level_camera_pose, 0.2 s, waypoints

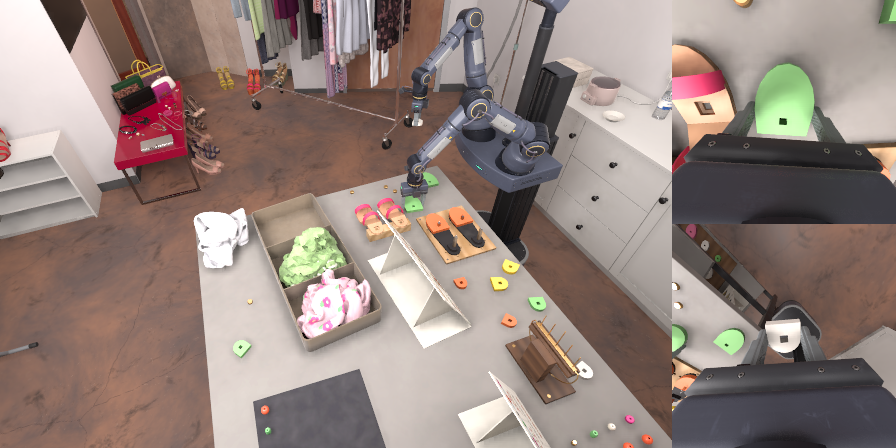R 330 1035 1700, 0 100 0, 35 0 94, 46. L 268 1224 1304, 0 100 -1, 99 0 15, 79. Base. Camera 1241, -5 71 70, 100 7 0
R582759675500600500535500594046 L567806576500600499599500515079 B500500500

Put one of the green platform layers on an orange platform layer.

R582759675500600500535500594036 L567798576500600499599500515075
